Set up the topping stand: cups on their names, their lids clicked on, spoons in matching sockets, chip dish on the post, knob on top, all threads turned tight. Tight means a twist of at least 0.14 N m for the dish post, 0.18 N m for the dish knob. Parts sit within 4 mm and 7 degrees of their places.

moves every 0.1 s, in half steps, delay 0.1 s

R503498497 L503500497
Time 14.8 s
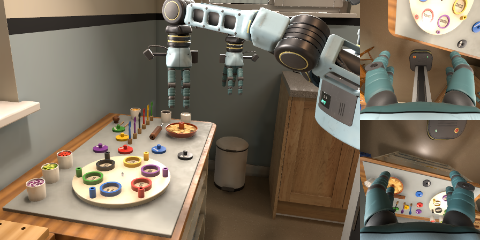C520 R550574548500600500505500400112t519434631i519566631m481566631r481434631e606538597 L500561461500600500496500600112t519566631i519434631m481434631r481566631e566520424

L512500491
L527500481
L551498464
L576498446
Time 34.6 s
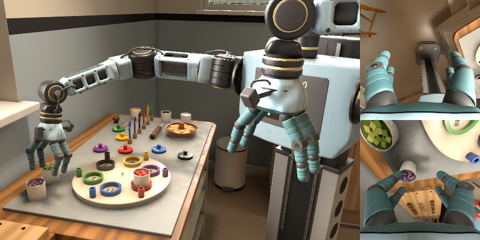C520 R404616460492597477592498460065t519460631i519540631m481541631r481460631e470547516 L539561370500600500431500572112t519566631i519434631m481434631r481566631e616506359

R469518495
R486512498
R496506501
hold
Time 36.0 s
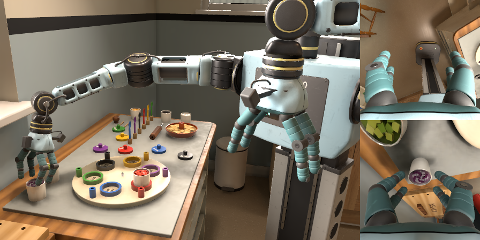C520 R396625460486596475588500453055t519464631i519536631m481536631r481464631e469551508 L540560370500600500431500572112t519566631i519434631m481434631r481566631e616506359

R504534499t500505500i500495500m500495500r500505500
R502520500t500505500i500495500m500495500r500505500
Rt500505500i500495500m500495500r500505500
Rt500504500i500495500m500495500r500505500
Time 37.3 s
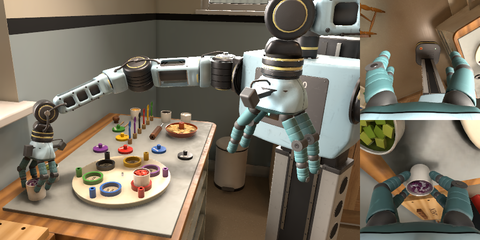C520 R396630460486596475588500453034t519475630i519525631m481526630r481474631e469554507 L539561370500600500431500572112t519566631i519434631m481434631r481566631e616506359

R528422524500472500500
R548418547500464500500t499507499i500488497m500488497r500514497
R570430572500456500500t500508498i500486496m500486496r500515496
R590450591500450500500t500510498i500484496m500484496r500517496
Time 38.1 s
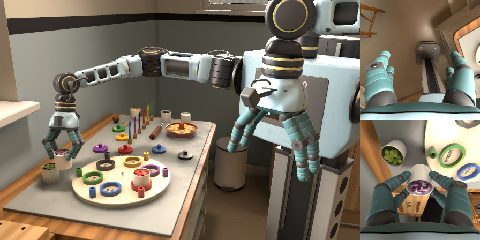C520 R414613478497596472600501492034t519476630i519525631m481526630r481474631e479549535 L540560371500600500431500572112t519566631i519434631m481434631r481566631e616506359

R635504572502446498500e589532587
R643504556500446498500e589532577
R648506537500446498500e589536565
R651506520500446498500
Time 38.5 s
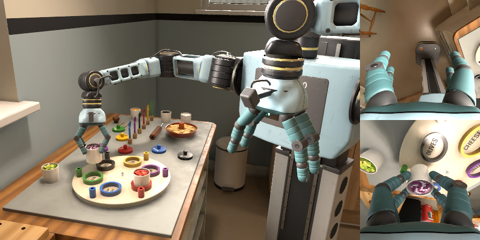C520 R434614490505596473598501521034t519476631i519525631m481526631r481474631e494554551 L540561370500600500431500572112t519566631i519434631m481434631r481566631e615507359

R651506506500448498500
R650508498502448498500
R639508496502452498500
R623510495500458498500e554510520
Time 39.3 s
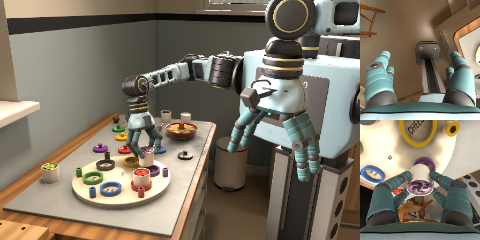C520 R475617492516596479576501565034t519476631i519525631m481526631r481474631e515559562 L540560370500600500431500572112t519566631i519434631m481434631r481566631e615506359

hold
hold
hold
hold
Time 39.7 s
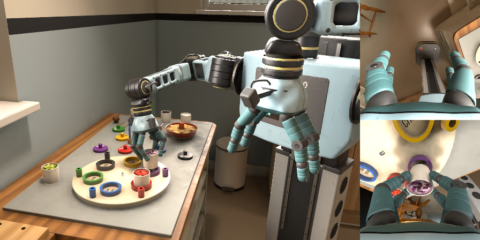C520 R478619492518596479574501567034t519476631i519525631m481526631r481474631e516559562 L540561370500600500431500572112t519566631i519434631m481434631r481566631e615506359

R502502502
R500508502502500500500
R500512502
R502516502
R502520502
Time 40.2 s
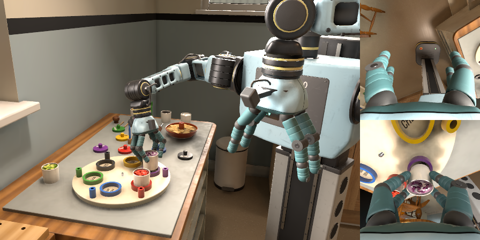C520 R477621492518596480574500567034t519476631i519525631m481526631r481474631e516558562 L540560370500600500431500572112t519566631i519434631m481434631r481566631e615506359

R502524502500500502500
R502522500
R502518500
R502510500
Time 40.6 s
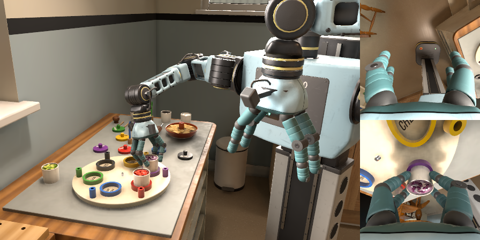C520 R477625492518596480574500567034t519476631i519525631m481526631r481474631e515558562 L540560370500600500431500572112t519566631i519434631m481434631r481566631e615506359

hold
hold
hold
R504502499500498500500t500507498i500488496m500488497r500513496
Rt500502499i500496499m500496499r500504499
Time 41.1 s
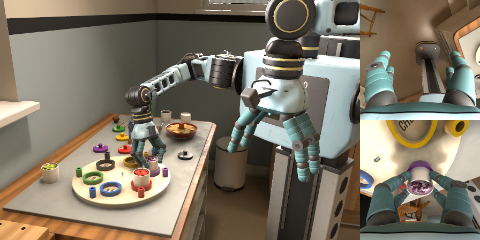C520 R477625492517596480574500567034t519476631i519525631m481526631r481474631e515558562 L540561370500600500431500572112t519566631i519434631m481434631r481566631e615506359

Rt500499500i500501500m500501500r500499500
R502500500500498500500t500497500i500503500m500503500r500497500
R502490500t500495500i500505500m500505500r500495500
R504476501t500485500i500515500m500515500r500486500
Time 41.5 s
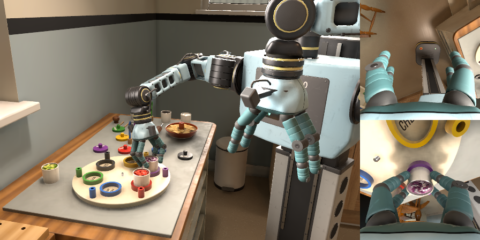C520 R477626492518596480574500568038t519473630i519527631m481528631r481472631e515558562 L540561370500600500431500572112t519566631i519434631m481434631r481566631e615506359

R504452501m500515500e511506502
R500432498500504500500t500491500i500510500m500509500r500491500e509508503
R477426485500516502500i500504500m500502500r500497500e485508492
R453430469502530502500
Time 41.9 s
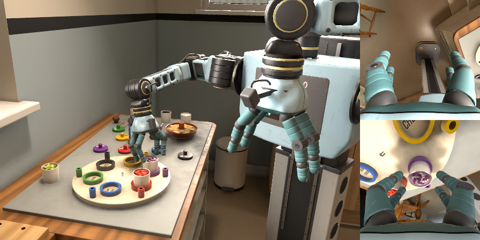C520 R477618492517596480574501567064t519460630i519540631m481541631r481460631e516558562 L540561370500600500431500572112t519566631i519434631m481434631r481566631e615506359

R426450453502542502500
R410470444504548501500
R401488437505550503500
R397500438505550503500
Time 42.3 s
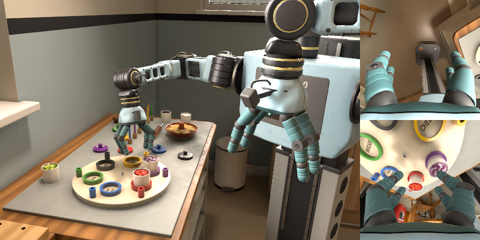C520 R465610485512597479587500549064t519460631i519540631m481540631r481460631e507557559 L539561370500600500431500572112t519566631i519434631m481434631r481566631e615506359

R392506442505550503500
R387510451505550503500
R383512464505550503500
R381512477505550503500
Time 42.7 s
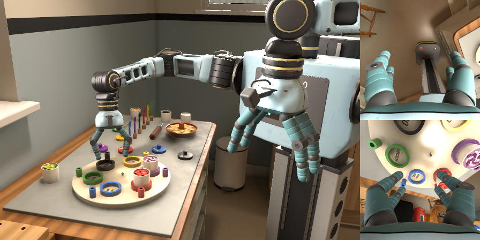C520 R447611476506598479597499523064t519460631i519540631m481540631r481460631e492553549 L540560370500600500431500572112t519566631i519434631m481434631r481566631e615506359

R379512493505550503500
R380512507505550503500
R380512521505550503500
R382512533507550503500
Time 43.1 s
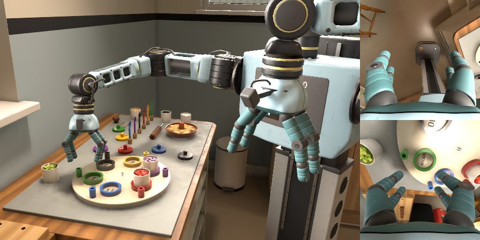C520 R427614474500598481600499495064t519460631i519540631m481540631r481460631e482550539 L540561370500600500431500572112t519566631i519434631m481434631r481566631e615506359

R385514541507550503500e462490437 Le496500501
R389514542507548503500
R399514540507544503500
R413514536504540501500
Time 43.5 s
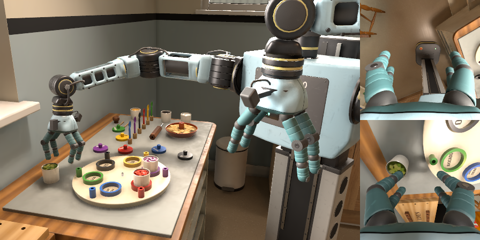C520 R408616480496599484595499469064t519460631i519540631m481540631r481460631e476549529 L540560370500600500431500572112t519566631i519434631m481434631r481566631e616506359

R438516528504528501500
R460516518502518502500
R480512511
R493508505
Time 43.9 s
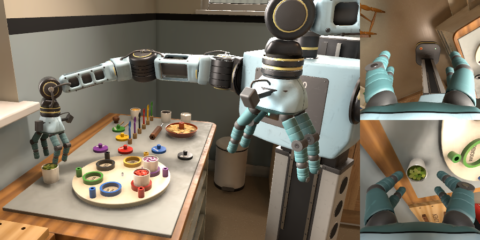C520 R398619484494599487589499454064t519460631i519540631m481540631r481460631e472550519 L539561370500600500431500572112t519566631i519434631m481434631r481566631e616506359

hold
hold
R502500502
hold
hold
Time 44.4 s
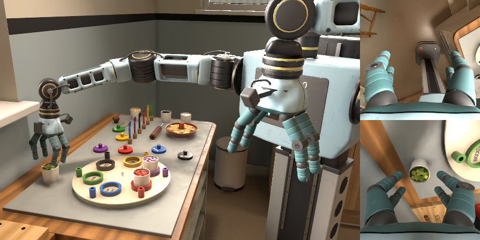C520 R397620485494599487589500454064t519460631i519540631m481540631r481460631e471550518 L540560370500600500431500572112t519566631i519434631m481434631r481566631e616506359

hold
R502512502500502502500t500506500i500495500m500495500r500505500
R502526502
R502542502i500495500m500495500r500505500
R502548502t500505500i500495500m500495500r500505500
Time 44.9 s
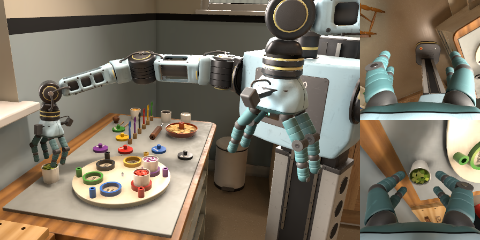C520 R396623485493599487588500453056t519465631i519537631m481537631r481463631e471551518 L540560370500600500431500572112t519566631i519434631m481434631r481566631e616506359

R502544502t500505500i500495500m500495500r500505500
R502534502502500500500i500495500m500495500r500505500
R502518500t500505500i500495500m500495500r500505500
Rt500504500i500495500m500495500r500505500
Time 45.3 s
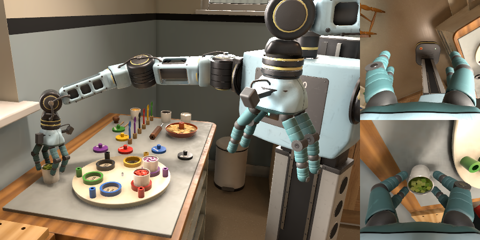C520 R396630485493599488588500453046t519470631i519532631m481532631r481468631e471554516 L540560370500600500431500572112t519566631i519434631m481434631r481566631e616506359

Rt500504500i500495500m500495500r500505500
Rt500504500i500495500m500495500r500505500
Rt500504500i500495500m500495500r500505500
Rt500501501i500495500m500501500r500501500
Rt500502500i500496499m500496499r500504499
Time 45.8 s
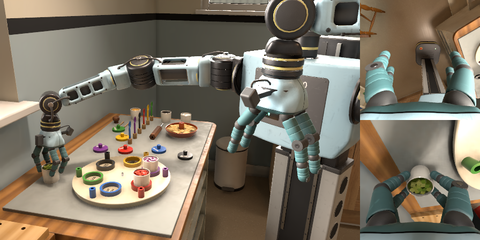C520 R396630485493599488588500453036t519475631i519527631m481527631r481473631e470554515 L540560370500600500431500572112t519566631i519434631m481434631r481566631e616506359

Rt500506498i500490497m500489497r500511497
R504492501t500509497i500486496m500484496r500516496
R504480501500498500500t500507498i500489497m500488497r500512497
R514466510500488500500
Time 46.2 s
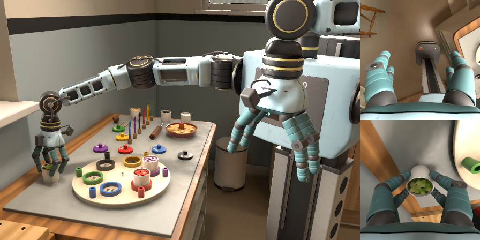C520 R396630485493599488588500453033t519476630i519525631m481526631r481474631e470554515 L539561370500600500431500572112t519566631i519434631m481434631r481566631e616506359

R530456522498472500500i500489497
R546456533498460500500m500488497r500512497
R558462545500452500500i500488497m500487497r500513497
R563468551500450500500t499508498i500486496m500485496r500515496
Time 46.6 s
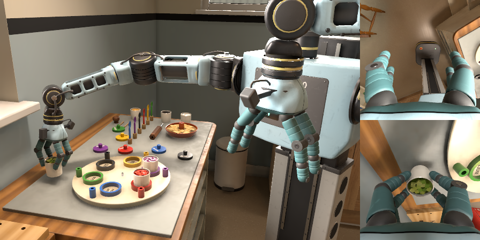C520 R400625488495599487593500464033t519476630i519525631m481526631r481475631e472552522 L539561370500600500431500572112t519566631i519434631m481434631r481566631e616506359

R567474550500448500500t499509497i500484495m500484495r500516495
R570476544500448500500
R574476535500446498500
R578476518500446498500t500509498
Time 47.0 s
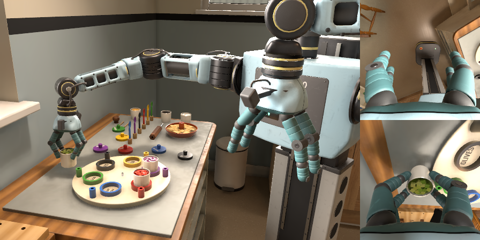C520 R410621496498599486600501491033t519476630i519525631m481526631r481475631e479551535 L540560370500600500431500572112t519566631i519434631m481434631r481566631e616506359

R576474494500446498500
R570474469500448498500
R561476448500448500500
R550478435500448500500
